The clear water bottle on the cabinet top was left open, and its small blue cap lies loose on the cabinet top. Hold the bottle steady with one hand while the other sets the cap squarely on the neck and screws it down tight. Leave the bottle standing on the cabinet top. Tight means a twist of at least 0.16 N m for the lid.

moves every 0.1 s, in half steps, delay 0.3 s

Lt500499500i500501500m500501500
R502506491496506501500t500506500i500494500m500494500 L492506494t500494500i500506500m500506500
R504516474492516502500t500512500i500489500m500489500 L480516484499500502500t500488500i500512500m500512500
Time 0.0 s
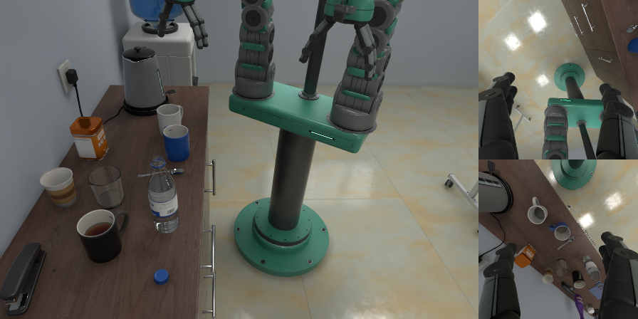C538 R460570478500600500585500448126t500425646i512574647m488574647e486496536 L554564422500600500415500552126t500575645i512426647m488426647e586493476

R506530455486530501500i500489500m500489500 L463526472497502503500t500488500i500512500m500512500
R509542440477544499500t500510499i500490499m500490499 L450536461495504505500t500490500i500511500m500511500
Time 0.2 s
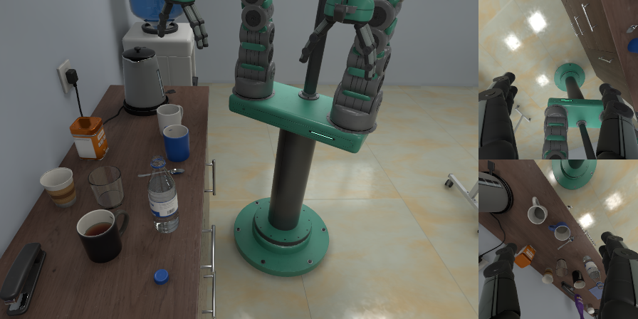C538 R460571478500600499585500447126t500426646i512572647m488572647e486496536 L554564421500600500415500552126t500573646i512428647m488428647e586493475

R513552431472554496500t500498500i500501500m500501500 L440544453493504506500t500493500i500511500m500511500
R517554424470558493500t500503502i500497501m500497501 L435548450491504506500t500495500i500511500m500511500
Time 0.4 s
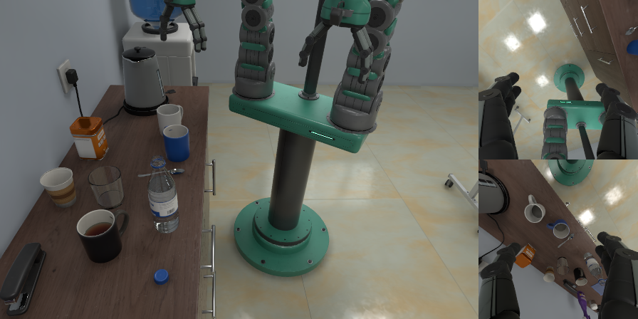C538 R461574473499600495579498439111t500435646i512564647m488564647e487497534 L550567419499600499415500552111t500565646i512437647m488437647e584495473

R519556424468560487500t500499500i500498500m500498500 L429548445490504509500t500495500i500511500m500511500
R517552426465562484500t500503499 L427550443490506509500t500494500i500511500m500511500
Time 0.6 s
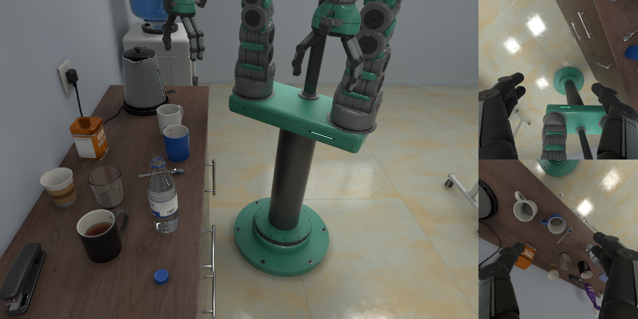C538 R462579466498599486566491426105t500438646i512560647m488560647e488498533 L544571414497600498416499554101t500560646i512442647m488442647e580497468

R516552430467562481500t500503499 L429550445490506509500t500493500i500511500m500511500
R517550434468562479500t500504500i500499500m500499500 L429550445490504509500t500492500i500511500m500511500
